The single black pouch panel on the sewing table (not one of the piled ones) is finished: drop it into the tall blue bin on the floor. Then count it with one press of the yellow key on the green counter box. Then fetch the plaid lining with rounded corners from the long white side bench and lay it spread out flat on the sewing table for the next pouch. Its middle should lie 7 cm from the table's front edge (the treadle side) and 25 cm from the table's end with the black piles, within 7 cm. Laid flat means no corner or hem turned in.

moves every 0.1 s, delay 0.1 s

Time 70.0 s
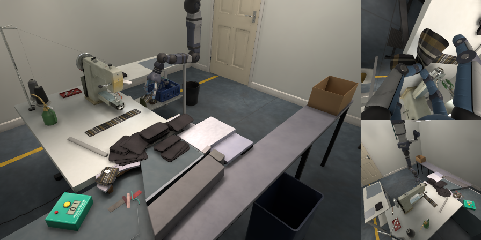C533 R446686619463589473419455462000t500493646i589500645m500506646r401500641e522640675

R496516468507492493500m500469476
R498517462508490491500
R499514457509489490500
R501511458510488490500
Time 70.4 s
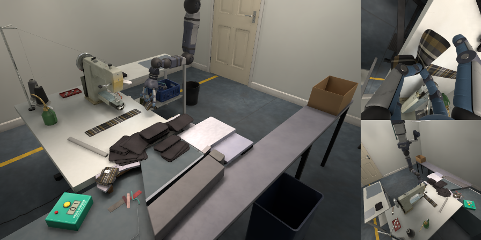C533 R445693603478595480421470446000t500493646i589500645m500506646r401500641e508639661

R502509459510489490500
R501510462510491491500
R497512471509494492500
R495515481508497493500
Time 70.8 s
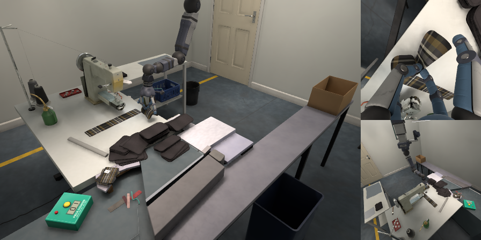C533 R445698588493599492427489433000t500493646i589500645m500506646r401500641e494631643

R495515489506499494500
R496514493505500496500
R497514498503500497500
R499513498
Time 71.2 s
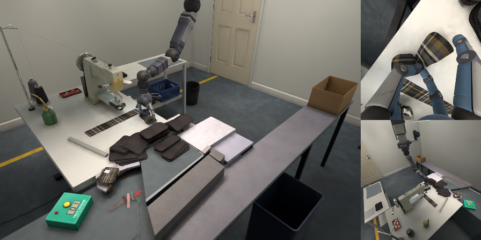C533 R443705585500600500427500432000t500493646i589500645m500506647r401500641e486623634

R499514501
R501514500500500500500
R501513501
R500511500
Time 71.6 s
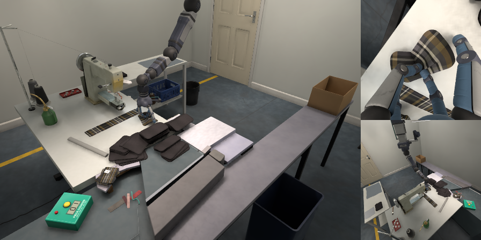C533 R443711585500600500427500432000t500493646i589500645m500506647r401500641e483621631

R500507500
hold
hold
hold
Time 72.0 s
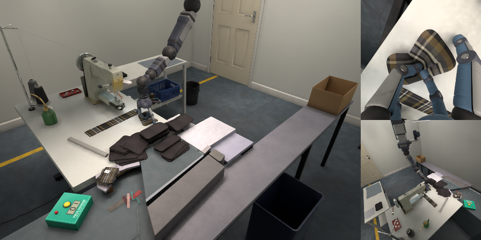C533 R443711585500600500427500432000t500493646i589500645m500506646r401500641e483620630

hold
Rt500522485i501500500r497500498
Rt500513491i507500497m500480485r496500497
Rt500495498i514500492m500502496r492500494
Rt500482500i518500489m500518500r486500489
Rt500481501i516500489m500521501r487500490
Rt500481502i512500491m500519503
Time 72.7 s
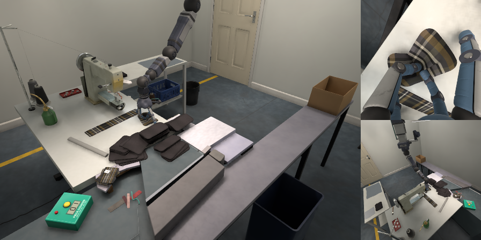C533 R443712585500600500427500432015t500484645i605500637m500514645r395500637e482620630

Rt500486502i507500494r493500494
Rt500490501m500507501r496500496
R501500501t500493502m500507502r496500496
R501496501t500500501m500498500r497500497
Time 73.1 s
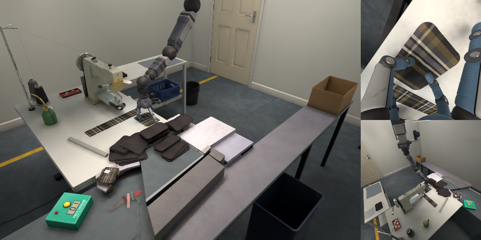C533 R443711585500600500427500432043t500469646i614500629m500527646r389500633e483620630

R500491500t500509498i496500503m500488496r498500499
R499485499t500517494i494500505m500478491r501500501
R500481499499500501500t500516493i494500505m500480490r505500504
R502483500498500502500t500496503i503500497m500510504r497500497
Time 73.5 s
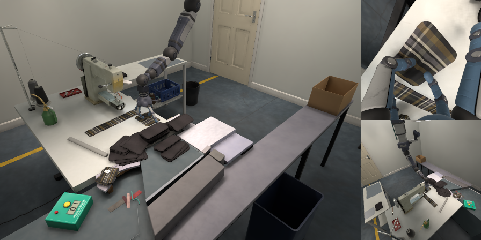C533 R443707584500600499427499432016t500481643i610500633m500513641r389500633e485623633

R505487501496499504500
R507488502492499507500i505500496
R510489505489499509500r497500497
R513487507488499510500t500499500
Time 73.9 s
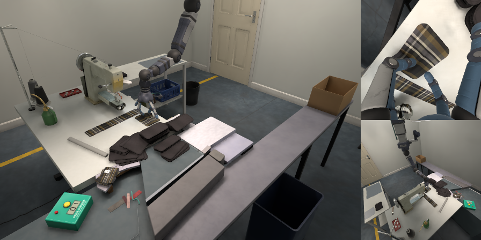C533 R445700585492599491428488432035t500474647i614500629m500525646r387500630e495631643

R515482508488499510500
R517476511487498510500
R518472514487498510500
R519469516488499510500
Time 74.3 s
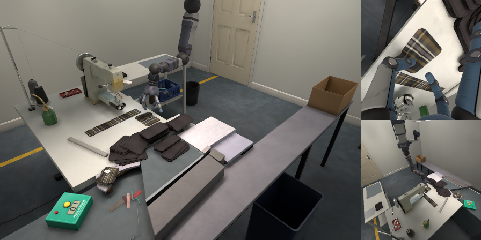C533 R452690589477593470434462435037t500473647i615500629m500526646r386500629e509639660

R518468514489499509500
R514474512492499506500
R509481509495499504500
R505490504497500502500
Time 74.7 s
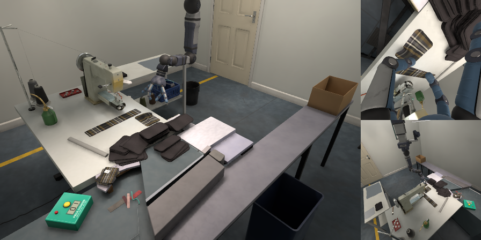C533 R458678594468586459439449440037t500473647i615500629m500526646r385500629e518640671

R502497501
hold
hold
R496510499503500498500t500502500m500499500
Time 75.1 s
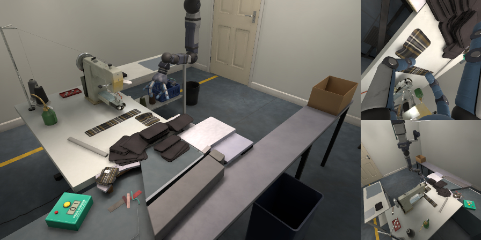C533 R459677595468585458439448440037t500473647i615500629m500526646r385500629e519640672

R491520497506500496500t500505500m500495500
R486528495509501493500t500508500m500492500
R484532496512502491500t500505500m500495500
R483532497513501490500t500505500m500495500
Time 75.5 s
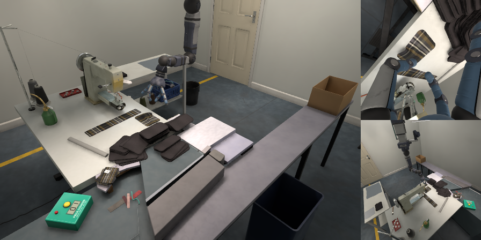C533 R454689594476592470434462436024t500480647i615500629m500520647r385500629e511639663

R485530499513501490500t500502499m500497499
R486525501513502489500t500508496i497500503m500489495r502500502
R488521503513502489500t500502500i500500499m500498500r500500501
R490516504511501490500t500502499i499500501m500496498r501500501
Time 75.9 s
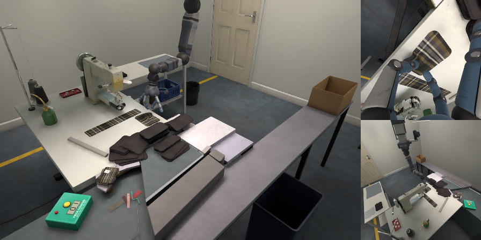C533 R448699594488598487429482432012t500486644i614500630m500514644r386500629e499635651

R494514504509501492500t500506497i497500502m500490495r505500504
R495512503506501495500t500498501i502500498m500502501r500500499
R497512502504500497500t500501500i502500498m500498500r498500498
R499513502502500498500t500505498i499500500m500494497r499500499
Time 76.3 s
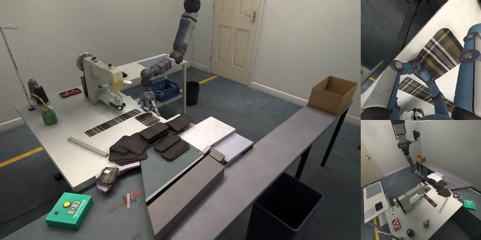C533 R446706596499600499427499432009t500487645i610500633m500511644r391500634e492631644

R500513501501500499500t500498501i504500496m500503502r494500495
R500513501t500495503m500507504
R501512500i509500492r493500494
R501507500r497500497
